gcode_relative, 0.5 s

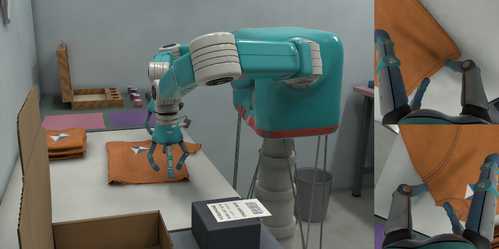R 394 -112 45, 0 1 -100, 100 4 0, 45, tips 0 -29 123, 96 0 109, 0 29 123, -95 0 110. L 387 212 44, 0 0 -100, -100 -3 0, 45, tips 0 29 123, 96 0 109, 0 -29 123, -96 0 108. Base. Camera 442 1283 484, -10 -95 -28, -99 10 0

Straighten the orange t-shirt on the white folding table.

T1 G91 G1 X-0.5 Y-0.2 Z-8.0 A0.0 B0.0 C0.0 S44.8
T2 G91 G1 X0.5 Y-0.1 Z-8.6
